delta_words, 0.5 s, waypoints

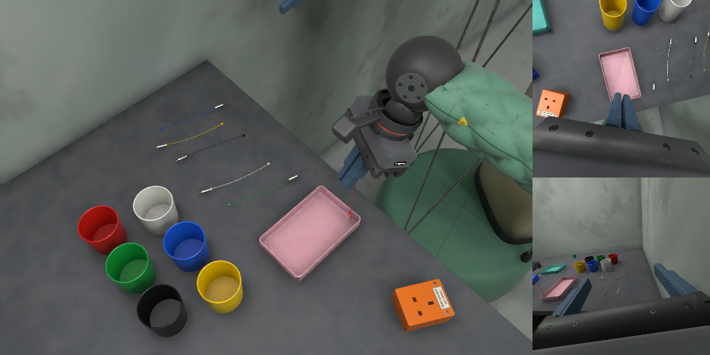R -37 579 794, -68 7 -73, -74 -9 67, 110. L 95 614 387, -35 93 -10, -28 -1 96, 3. Camera 1577, -4 84 54, 100 5 0

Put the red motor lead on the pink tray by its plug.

R left 1 tipaway 0 L left 92 down 86 near 21 tipaway 0 close 3
